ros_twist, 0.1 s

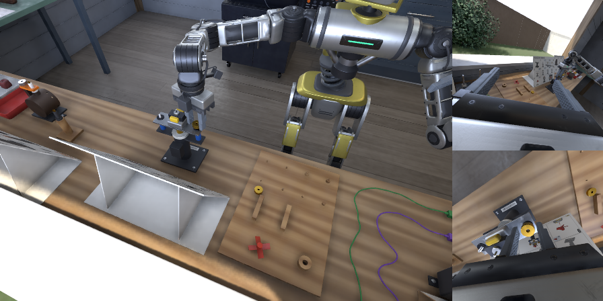R 461 -420 192, 0 0 -100, 32 95 0, 36. L 404 177 364, 66 -75 -7, -74 -66 10, 110. Base. Camera 952 -175 716, -61 -19 -77, -30 95 0

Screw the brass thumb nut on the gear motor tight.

right_twist: {linear: {x: 0.000, y: 0.000, z: 0.000}, angular: {x: 0.00, y: 0.00, z: 0.03}}
right_gripper: {position: 0.036}
left_twist: {linear: {x: 0.000, y: 0.000, z: 0.000}, angular: {x: 0.00, y: 0.00, z: 0.00}}
left_gripper: {position: 0.110}
cmd_vel: {linear: {x: 0.000, y: 0.000}, angular: {z: 0.00}}
